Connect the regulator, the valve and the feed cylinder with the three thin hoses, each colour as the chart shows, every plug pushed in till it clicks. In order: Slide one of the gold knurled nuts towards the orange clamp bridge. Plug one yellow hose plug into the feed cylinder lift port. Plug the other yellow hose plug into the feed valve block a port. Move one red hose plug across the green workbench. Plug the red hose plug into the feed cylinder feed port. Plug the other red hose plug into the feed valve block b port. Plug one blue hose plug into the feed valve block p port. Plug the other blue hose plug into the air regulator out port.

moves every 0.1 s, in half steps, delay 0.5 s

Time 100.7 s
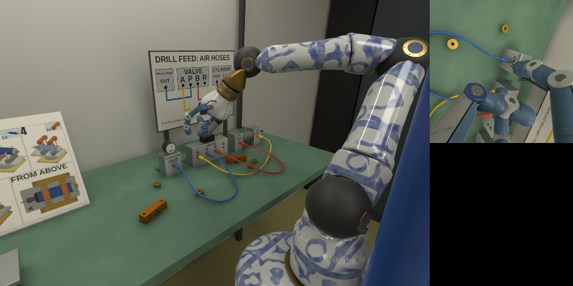C522 R484557413445581520459453578036t500528602i521512647m479512646e597506378

hold
hold
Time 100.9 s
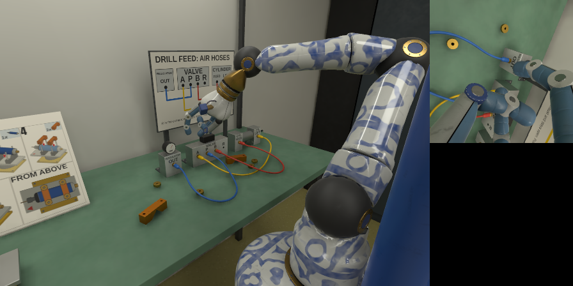C522 R484557413445581520459453578036t500528602i521512647m479512646e597506378

done
